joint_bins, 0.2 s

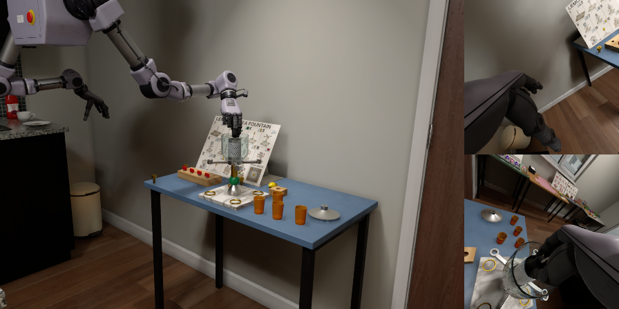R joints 30 7 60 -26 -109 117, 491 -433 273, 0 0 -100, -59 -81 0, 20, tips 14 28 124, 22 63 126, 5 62 125, -12 43 56, -28 40 51. L joints -27 24 126 12 -60 16, 346 344 269, 0 0 -100, -100 0 0, 96, tips 15 12 123, 26 -105 124, 5 -106 125, -16 -106 122, -40 -102 103. Torso joints 761. Base. Camera -673 -1414 562, 74 63 -24, 65 -76 1

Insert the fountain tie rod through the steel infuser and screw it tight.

127 128 130 128 128 126 54 127 121 130 128 133 129 128 131 129 128 127 128 128 127 128 128 128 128 128 128 128 255 128 128 128 128 128 128 128 128 128 128 128 128 128 128 128 128 128 128 128
